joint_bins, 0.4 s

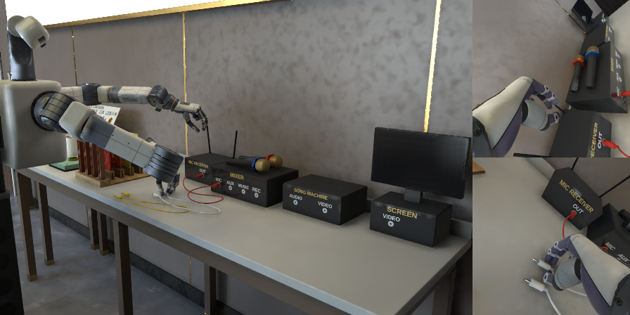R joints 50 50 -74 120 28 -70 69, 492 -152 814, -1 6 -100, 100 9 -1, 20, tips 15 29 124, 24 64 125, 7 64 124, -10 40 66, -21 39 59. L joints 92 9 -91 74 59 -34 25, 684 -149 1050, 41 -20 -89, -51 76 -40, 12, tips 16 -33 124, 24 -60 126, 6 -60 125, -10 -40 66, -22 -39 60. Torso joints 673. Base. Camera -479 -1475 1326, 70 67 -22, 69 -72 0

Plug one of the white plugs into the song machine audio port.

128 128 128 128 128 128 128 33 128 132 128 128 125 128 128 125 128 128 128 128 128 128 128 128 128 128 128 128 128 128 33 128 128 128 128 128 128 128 128 128 128 128 128 128 128 128 128 128 128 128
